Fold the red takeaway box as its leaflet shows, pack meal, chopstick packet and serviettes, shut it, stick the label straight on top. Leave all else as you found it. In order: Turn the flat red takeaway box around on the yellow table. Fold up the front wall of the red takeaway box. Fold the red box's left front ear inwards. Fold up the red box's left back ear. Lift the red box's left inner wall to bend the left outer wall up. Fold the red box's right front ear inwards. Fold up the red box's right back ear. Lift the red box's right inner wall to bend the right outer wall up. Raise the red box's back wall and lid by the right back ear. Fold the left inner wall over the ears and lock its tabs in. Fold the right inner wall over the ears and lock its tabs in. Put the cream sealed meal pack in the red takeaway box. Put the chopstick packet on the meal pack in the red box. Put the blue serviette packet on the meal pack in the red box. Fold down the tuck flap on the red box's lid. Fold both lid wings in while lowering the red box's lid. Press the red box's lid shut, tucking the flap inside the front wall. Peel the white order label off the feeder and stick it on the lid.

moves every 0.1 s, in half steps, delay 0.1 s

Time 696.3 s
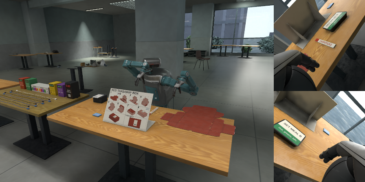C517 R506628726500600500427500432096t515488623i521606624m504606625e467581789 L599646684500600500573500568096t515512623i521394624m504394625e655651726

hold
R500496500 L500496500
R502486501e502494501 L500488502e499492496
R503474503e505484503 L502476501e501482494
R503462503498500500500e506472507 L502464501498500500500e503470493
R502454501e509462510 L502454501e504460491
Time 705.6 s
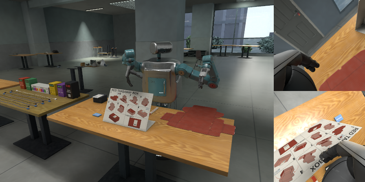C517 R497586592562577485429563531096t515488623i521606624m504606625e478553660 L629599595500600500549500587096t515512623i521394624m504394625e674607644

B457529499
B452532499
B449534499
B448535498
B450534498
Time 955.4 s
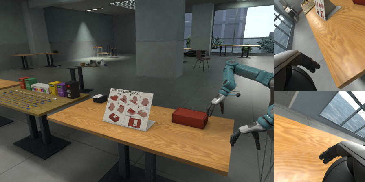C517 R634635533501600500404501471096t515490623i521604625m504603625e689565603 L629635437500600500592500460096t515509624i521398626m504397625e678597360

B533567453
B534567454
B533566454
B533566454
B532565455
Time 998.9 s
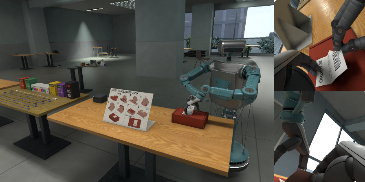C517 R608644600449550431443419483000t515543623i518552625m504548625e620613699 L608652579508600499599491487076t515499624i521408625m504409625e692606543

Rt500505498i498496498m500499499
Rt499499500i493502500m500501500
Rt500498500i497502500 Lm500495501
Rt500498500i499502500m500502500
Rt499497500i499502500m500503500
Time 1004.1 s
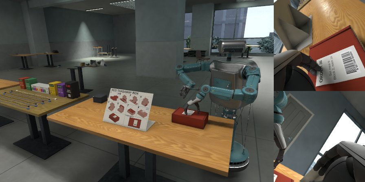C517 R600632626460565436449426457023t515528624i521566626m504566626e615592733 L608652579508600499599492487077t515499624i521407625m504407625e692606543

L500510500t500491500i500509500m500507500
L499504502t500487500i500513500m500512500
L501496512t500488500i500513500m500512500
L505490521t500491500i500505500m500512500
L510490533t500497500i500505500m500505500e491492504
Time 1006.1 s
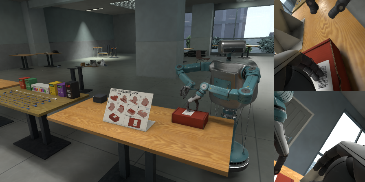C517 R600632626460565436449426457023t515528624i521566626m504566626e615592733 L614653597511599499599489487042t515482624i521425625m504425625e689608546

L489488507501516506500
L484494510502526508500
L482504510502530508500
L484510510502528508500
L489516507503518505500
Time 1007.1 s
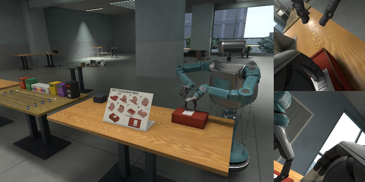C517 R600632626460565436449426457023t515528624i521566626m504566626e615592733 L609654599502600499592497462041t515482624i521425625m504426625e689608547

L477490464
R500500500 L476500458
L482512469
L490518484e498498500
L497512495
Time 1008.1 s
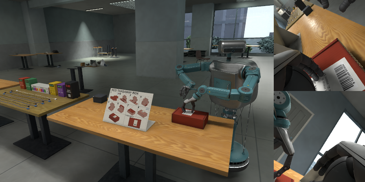C517 R600632626460565436449426457023t515528624i521566626m504566626e615592733 L602652587503600499593497462042t515482624i521425625m504424626e688605546

L481512472
L490516486
hold
L503504495
L513490493499496496500
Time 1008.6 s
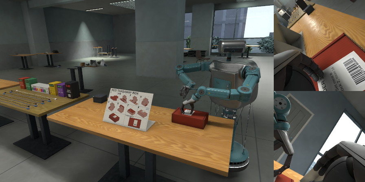C517 R600632626460565436449426457023t515528624i521566626m504566626e615592733 L599653583502600500592498462041t515482624i521425625m504426625e687605547

L527474494499494496500
L546462493500490498500
L559458490499486496500
L567458486499486494500
L569458488499486494500
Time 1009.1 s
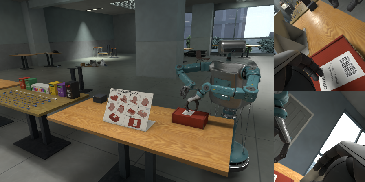C517 R600632626460565436449426457023t515528624i521566626m504566626e615592733 L609645580505600499595495470042t515482624i521425625m504424626e693602541

L569458488499484494500
L569458488499484494500
L567460488499486494500e545472473
L565464489499488496500e545470475
L551470490499490496500e535478481
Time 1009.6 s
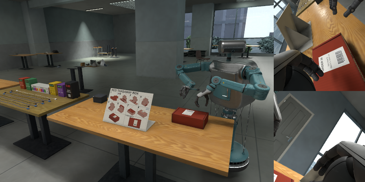C517 R600632626460565436449426457023t515528624i521566626m504566626e615592733 L628634577509600498598491483042t515482624i521425625m504424626e705597533

L534480494501492496500
L516490498
hold
hold
hold
R497496505t500497500i500502500m500503500 L501496496t500503500i500497500m500498499
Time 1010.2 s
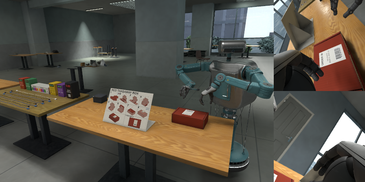C517 R600632626460565436449426457023t515528624i521566626m504566626e615592733 L634631576511599499599489488042t515482624i521425625m504424626e711593530

R494488510t500492500i500508500m500508500 L506490490t500508500i500491500m500492499
R490480517t500487500i500513500m500513500 L513480485t500514500i500486500m500487500
R487474524t500484500i500517500m500516500 L520472479t500516500i500484500m500484500
R486468528t500483500i500516500m500516500e510472535 L523468474
R484466528e510470535 L523468474i500495500
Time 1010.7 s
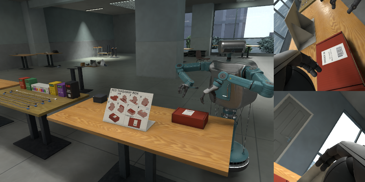C517 R598628630460565436449426457053t515513624i521582626m504581626e616589738 L637626572511599499599489488073t515497625i521408625m504409625e714591529

R484468528e513476536 L523468476
R484472527e514480534 L519470477
R487476522 L514476482
R493484514 L509486487
L505494495
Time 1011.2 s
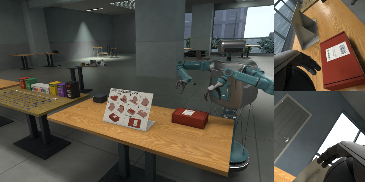C517 R594620637460565436449426457070t515504624i521589626m504589626e620583746 L642619567511599499599489488080t515501624i521406625m504406625e721587527

R498498500 L501498498
R498500500
L500500500
hold
hold
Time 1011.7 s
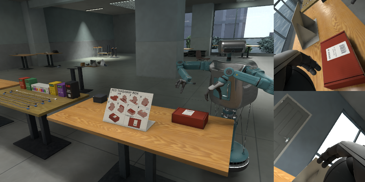C517 R594620637460565436449426457070t515504624i521589626m504589626e620583747 L643618566511599499599489488080t515501624i521406625m504406625e721587527

hold
hold
hold
hold
hold
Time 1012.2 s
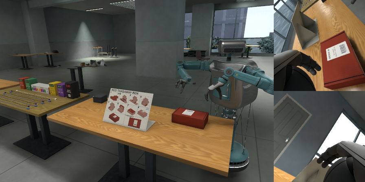C517 R594620637460565436449426457070t515504624i521589626m504589626e620583747 L643618566511599499599489488080t515501624i521406625m504406625e721587527

done
